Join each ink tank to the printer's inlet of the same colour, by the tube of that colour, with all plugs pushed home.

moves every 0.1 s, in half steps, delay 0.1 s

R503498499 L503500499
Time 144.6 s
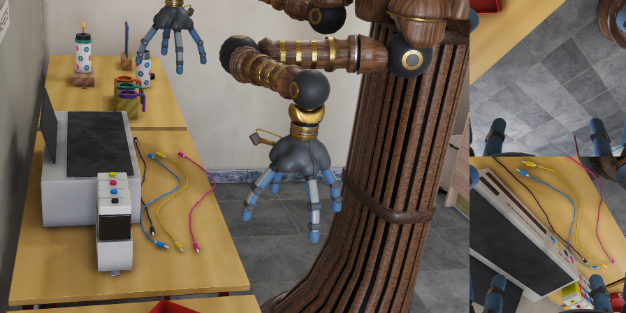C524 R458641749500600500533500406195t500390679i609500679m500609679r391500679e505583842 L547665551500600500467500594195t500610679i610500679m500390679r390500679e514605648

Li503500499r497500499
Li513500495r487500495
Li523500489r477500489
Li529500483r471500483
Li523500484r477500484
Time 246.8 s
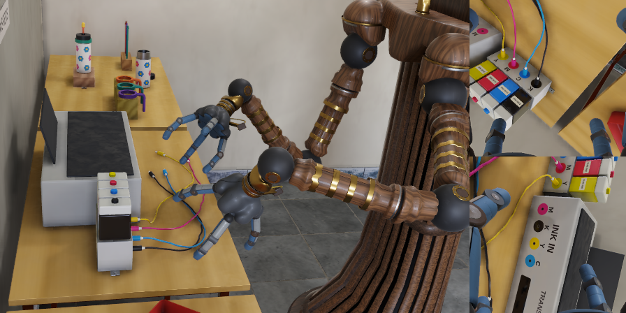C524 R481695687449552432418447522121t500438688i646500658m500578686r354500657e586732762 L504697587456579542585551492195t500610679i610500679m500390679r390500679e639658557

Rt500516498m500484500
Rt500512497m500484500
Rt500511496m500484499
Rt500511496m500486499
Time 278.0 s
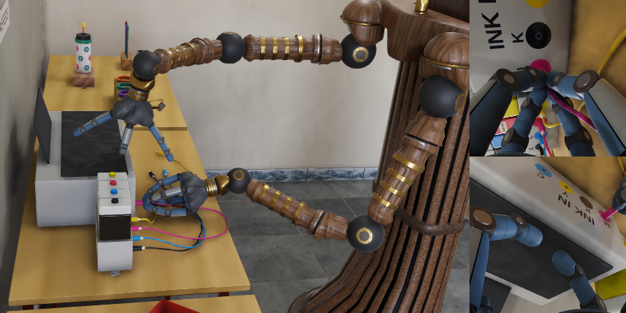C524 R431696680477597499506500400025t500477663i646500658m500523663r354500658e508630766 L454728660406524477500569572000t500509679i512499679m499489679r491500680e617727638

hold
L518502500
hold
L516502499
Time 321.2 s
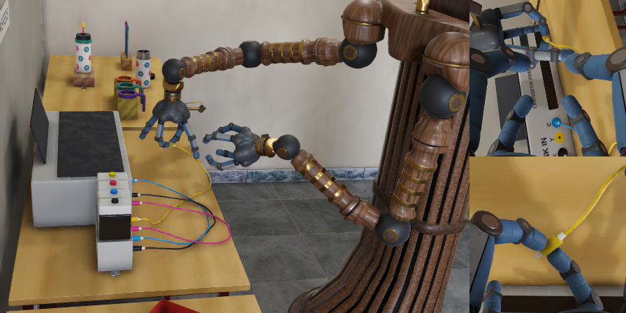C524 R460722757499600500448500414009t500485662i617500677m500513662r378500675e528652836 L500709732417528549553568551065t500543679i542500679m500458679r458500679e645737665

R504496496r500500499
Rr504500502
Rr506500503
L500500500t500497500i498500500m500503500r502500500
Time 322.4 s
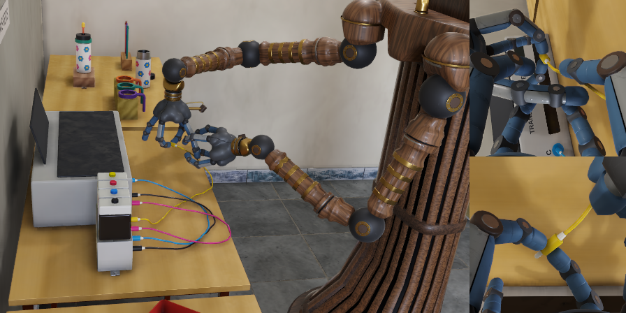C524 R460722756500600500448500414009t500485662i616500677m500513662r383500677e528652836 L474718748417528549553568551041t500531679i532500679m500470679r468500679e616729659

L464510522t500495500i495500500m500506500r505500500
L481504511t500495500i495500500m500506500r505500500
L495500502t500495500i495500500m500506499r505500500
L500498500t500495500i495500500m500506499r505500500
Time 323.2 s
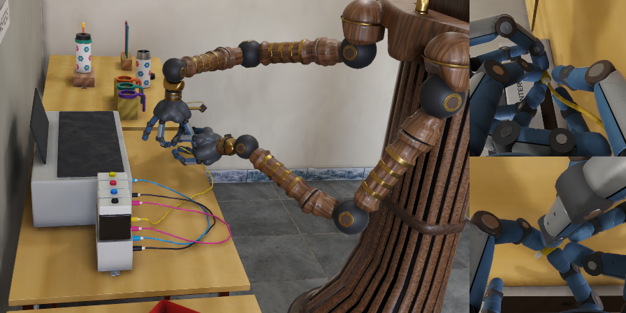C524 R461722756500600500448500414009t500485662i616500677m500513662r383500677e528652836 L468720752417528549553568551016t500518679i521500679m500483679r479500679e610726660

Lt500495500i494500500m500505500r506500500
Lt500495500i494500500m500506500r506500500
L503498499t500494499i494500499m500506499r506500499
Lt500498499i494500499m500501499r506500499
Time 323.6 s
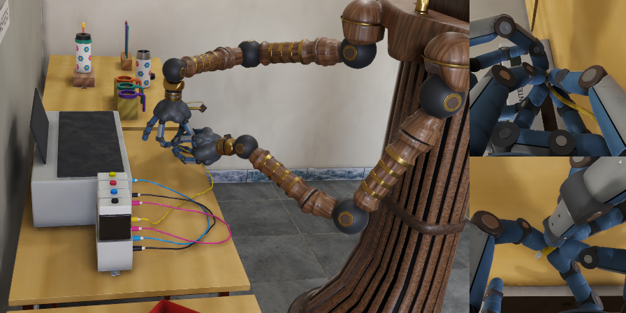C524 R461722756500600500448500414009t500485662i616500677m499513662r383500677e528652836 L468720752417528549553568551006t500513680i515500680m500487680r486500680e610726660

Lt500500499i499500499r506500499
Rt500505497m501495497r501500500 Lr506500499
Lt500498499i496500498m500504498r502500498
Lt500493497i489500495m500511495r508500495
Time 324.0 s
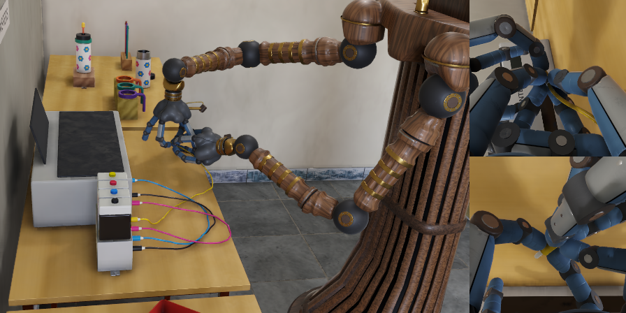C524 R461722756500600500448500414009t500485662i616500677m500513662r384500677e528652836 L468720752417528549553568551008t500514679i515500680m500486680r489500680e610726660

Rt500503498m500495497 Lt500492496i487500494m500512494r510500494
Rt500501499m500498499 Lt500494497i490500495m500510495r508500495
R500496500t500499500m500500499
R496494503t500498499m500501499
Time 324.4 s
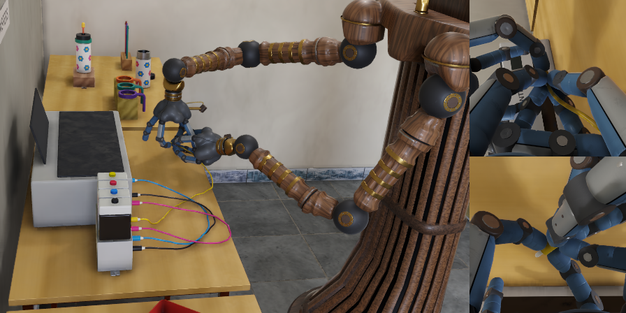C524 R460722756500600500448500414010t500484662i616500677m500514663r384500677e528652836 L468720752417527549553568551004t500512679i513500679m499489679r490500678e610726660

R490492506t500498499m500502499 Lt500494497i489500494m501510494r509500495
R483482512t500495500i509500496m500506500r491500496
R474470516t500495501i517500491m500508501r484500491 Lt500493496i488500493m501511493r511500494
R468448520t500496501i517500490r483500490 Lt500492496i487500493m501513493r512500493
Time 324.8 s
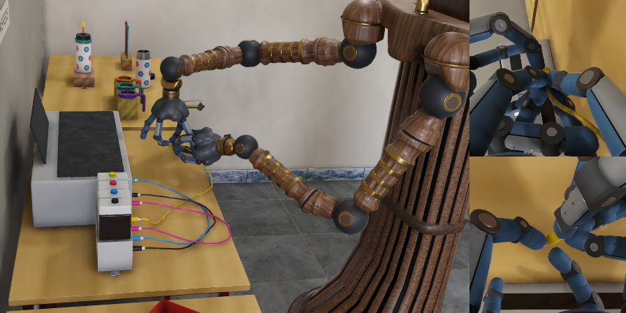C524 R456719759500600500448500415019t500480662i624500674m500519662r377500673e527650836 L468720752417528549553568551002t500511678i512500679m499490678r490500678e610726660

R467430521i515500490r484500489
R470424519i513500491r487500491e487456494
R478430513t500499500i511500491r490500493e487458491 L502498496
R492448498502498501500i507500494r493500495e489470490 L504498488500498500500
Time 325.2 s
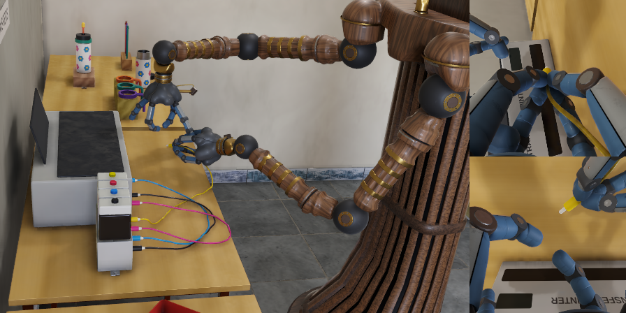C524 R449703763500600500448500414025t500478663i642500661m500522663r359500662e525641835 L468720752417528549553568551001t500511678i512499679m499490679r490500678e610726660

R507466481502496501500i504500496r495500496 L506496474500494500500
R526478457502494501500 L509494451499488502500
R542486438500492500500 L513492430499482502500
R549490430500492500500i505500496e488500478 L515494413502478501500t500492495i486501492m501514492r513500493
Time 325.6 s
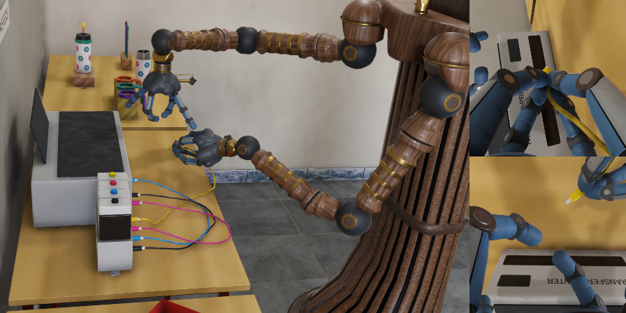C524 R453698755500600500452500412025t500477663i642500661m500522663r355500658e523639832 L469719741413527542548568555001t500511678i512499679m499490679r490500678e616729660

R544492435500492500500 L515492400501474503500t500490494i484501490m501515490r515500491
R533494452500494500500 L516492398499472502500t500489493i483500489m501517489r517500490
R522496471i501500499 L516494398499472502500i482500489m501518489r517500489
R511496488498498499500 L513494399501472503500
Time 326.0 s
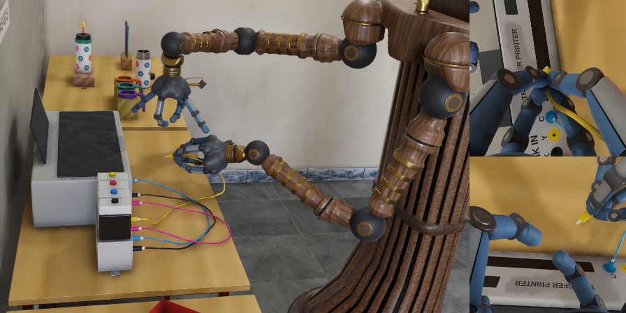C524 R460697745499600501456500410025t500477663i646500658m500522663r355500658e521638828 L471718721407527526537568563001t500511678i512499679m499490678r490500678e628733661

R504498496 L511494403501472503500
L498498414499472502500
L481504426500472500500
L464512442502474501500
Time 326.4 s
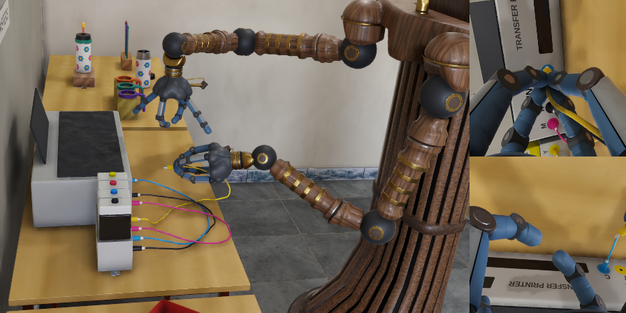C524 R461697744500600500456500410025t500477663i646500658m500522663r355500658e521639828 L472718701404526507523569569001t500511678i511499679m499490678r490500678e631734662

L451518455499476502500t500490495i485501491m501515491r515500492
L444520465499476502500t500489494i483501490m501517490r516500490e438480494
L442520469499476502500i482500489m501518489r517500489e434476494
L448518469499478502500
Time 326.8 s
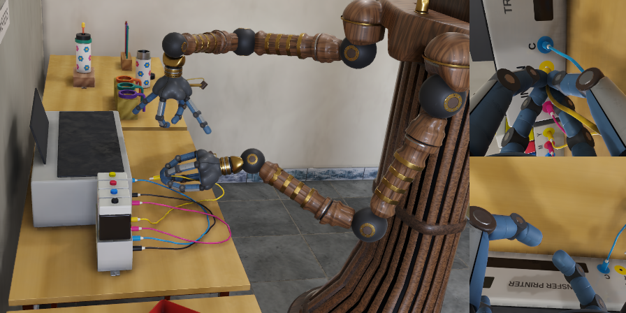C524 R461697744500600500456500410025t500477663i646500658m500522663r355500658e521639828 L458723689404524487507569572001t500511678i512499679m499490679r490500678e620731661

L456514476502482501500
L471510483500488500500
L483504489500492500500
L494500495t500490494i484501491m501515491r515500491
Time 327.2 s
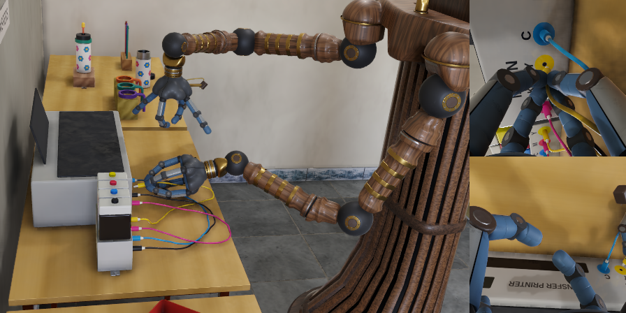C524 R461697744500600500456500410025t500477663i646500658m500522663r355500658e521639828 L451726685406524477500569573001t500511678i511499679m499490679r490500678e612727661

Lt500492496i487501493m501513493r512500493
hold
Lt500492495
Lm501513492
L498498499
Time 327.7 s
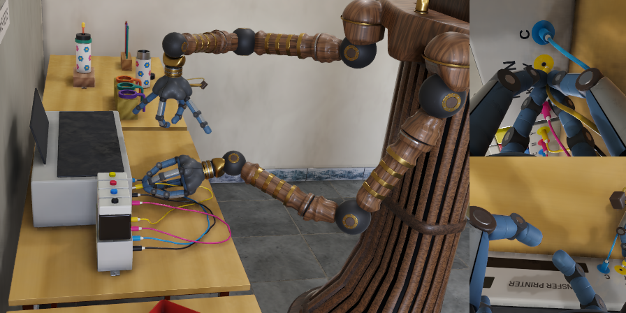C524 R461697744500600500456500410025t500477663i646500658m500522663r355500658e521639828 L450726684406524476499569573001t500511679i512500679m499490679r490500678e612727661

L494496499
L490496497
L488496496
L489498495
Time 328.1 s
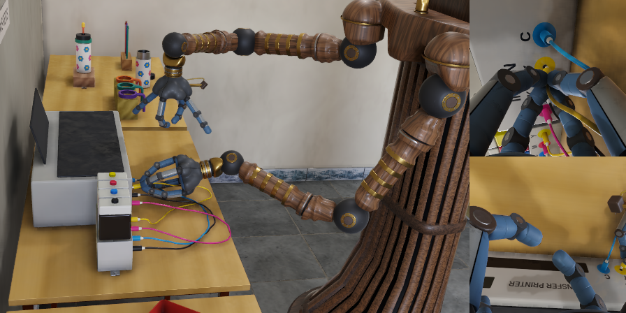C524 R461697744500600500456500410025t500477663i646500658m500522663r355500658e521639828 L447725684406524476499569573001t500511678i512500679m499490679r490500678e609726661

L491502496
L496508496
L496512496t500490494i485500491m501514491r515500491
L494510495t500489494i483500490m501516490r516500490
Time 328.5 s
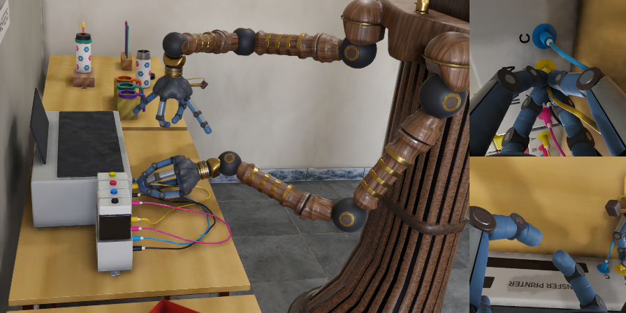C524 R461697744500600500456500410025t500477663i646500658m500522663r355500658e521639828 L447726684406524476499569573001t500512679i512500679m499491678r490500678e609726661

L487506494t500487493i481500489m501518489r518500489
L471506487
L460506482
L476504486
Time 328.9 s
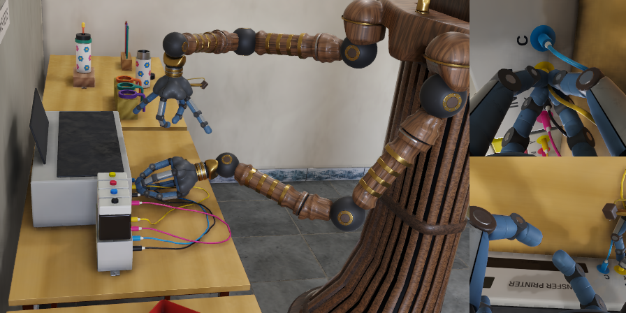C524 R461697744500600500456500410025t500477663i646500658m500522663r355500658e521639828 L443727683406523476499569573001t500512679i511500679m499491678r490501679e606724661

L497502496
L503502499
hold
hold
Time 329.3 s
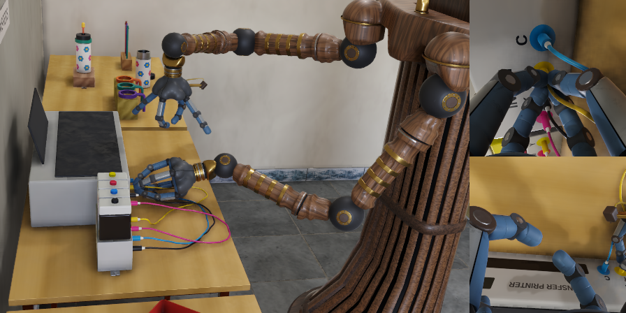C524 R460697744500600500456500410025t500477663i646500658m500522663r355500658e520639828 L443727683406524476499569573001t500512679i511500679m499491678r490500679e606725661

hold
Lt500489493i484500490m501515491r516500490
L502502501t500491495i488500493m501511494r512500493
L504502500t500493496i490500495m501509495r509500495
Lt500495497i493500496m501507497r508500496
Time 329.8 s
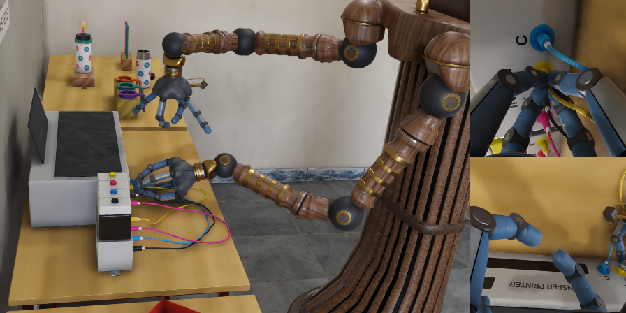C524 R461697744500600500456500410025t500477663i646500658m500522663r355500658e521639828 L443727683406524476499569573002t500512679i511500679m499491678r490500679e606724661

Li494500497m501505498r506500497
Lt500496498i495500497m501504498r505500497
Lt500496498r505500498
Lt500497498i496500498m501503498r504500498
R503496499 Li497501498r503500498
R504494504 L504500500t500508501i508501501m501491502r492500501
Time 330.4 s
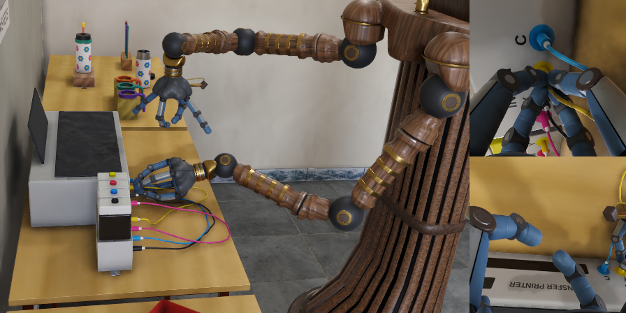C524 R461697744500600500456500410025t500477663i646500658m500522663r355500658e521639828 L444727683406524476499569573003t500513679i512499679m499490679r489500679e606725661

R506492514 L506498501t500526502i528501502m501468503r470500502
R511488528 L508496502t500537501i541501501m501452503r457500500
R513482540 L510494503t500536499i532500499m500467499r464500499
R514478552e521492538 L513494502t500529496i523500498m500478497r476500498
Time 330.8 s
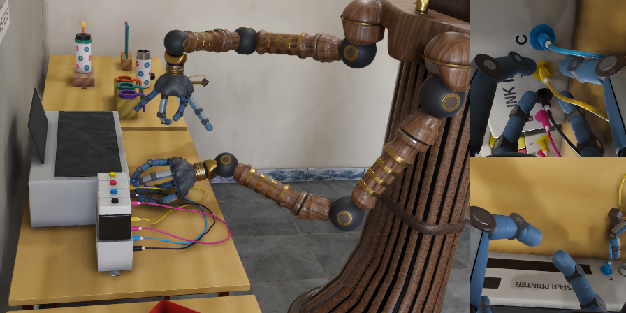C524 R462695750500600500456500410025t500477663i646500658m500522663r355500658e523638834 L444726683406524476499568573071t500543680i545500680m500452681r454500680e607725661

R516478557e524486541 L517496506t500524496
R517476560 L524488510t500519497i507500500
R516476557 L530476511t500514499
R514478552 L539460511
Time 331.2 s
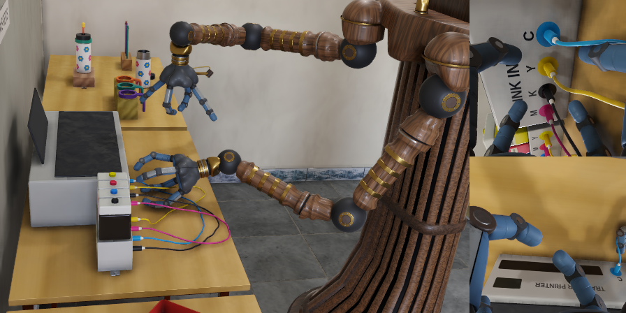C524 R465689765499600500456499410025t500477663i646500658m500522663r355500658e530636844 L449722684406524476499568573104t500568676i556500679m500444679r443500679e610726662

R513480545 L549448509499500497500t500501501
R512484530e512480517 L563446507502500492500t500497502
R507490517e506476510 L574454508503500486500t500493502
Re501486503 L583462508505498482500t500491502
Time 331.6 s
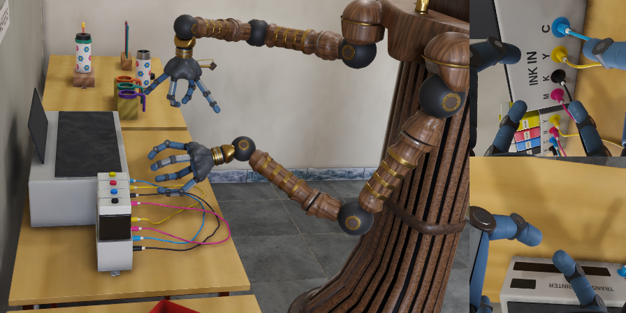C524 R467687771500600500456500410026t500477663i646500658m500522663r355500658e534632849 L464712687408532477505567574100t500564678i557500679m500444679r443500679e616729662

R502498501 L592468508506498479500t500492501
L594472509505500476500
L594472509505500478500
L585474509504498479500t500499500
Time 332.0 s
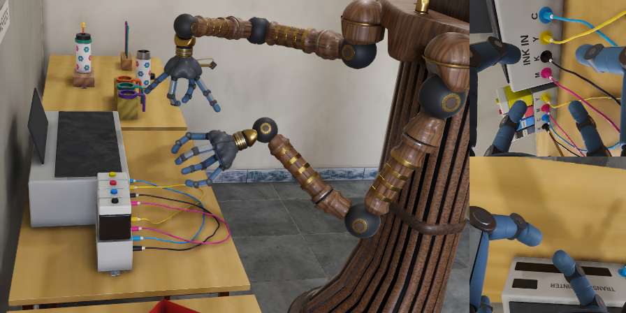C524 R467687771500600500456500410026t500477663i646500658m500522663r355500658e534632849 L482707689414546479515563576094t500557679i557500679m500444679r443500679e621731664

L574478508505498480500
L552486504503498486500
L531492500502498492500
L516494499
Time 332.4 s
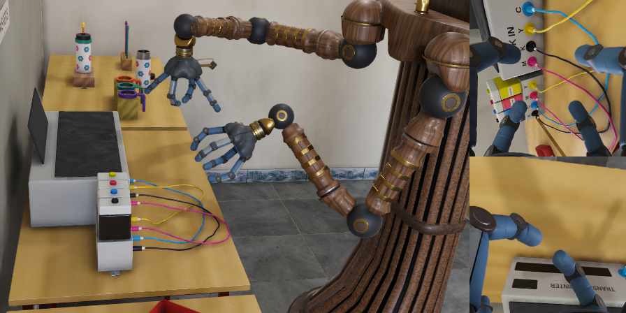C524 R467687771500600500456500410026t500477663i646500658m500522663r355500658e534632849 L494704690419555480521559578094t500557679i557500679m500444679r443500679e622731665

L507496499501498498500
hold
hold
hold
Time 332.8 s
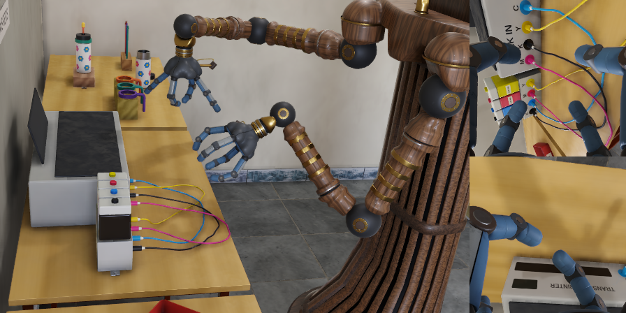C524 R467687771500600500456500410026t500477663i646500658m500522663r355500658e534632849 L495704690420556480521559578094t500557679i557500679m500444679r443500679e621731665

hold
hold
hold
hold
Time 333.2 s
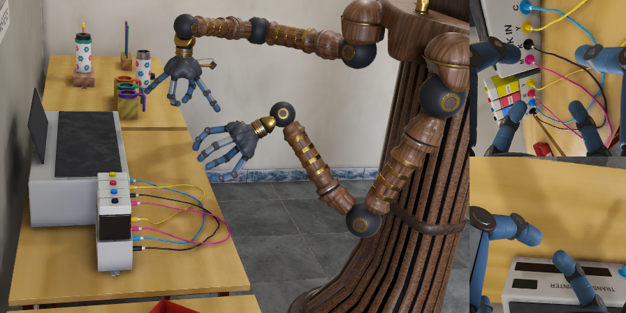C524 R467687771500600500456500410026t500477663i646500658m500522663r355500658e534632849 L495704690420556480521559578094t500557679i557500679m500444679r443500679e621731665

hold
hold
hold
hold
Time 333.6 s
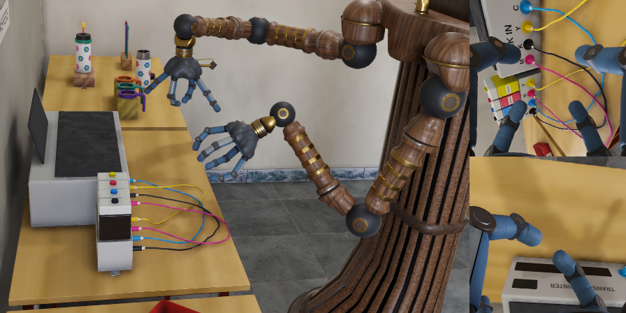C524 R467687771500600500456500410026t500477663i646500658m500522663r355500658e534632849 L495704690420556479521559578094t500557679i557500679m500444679r443500679e621731665

done
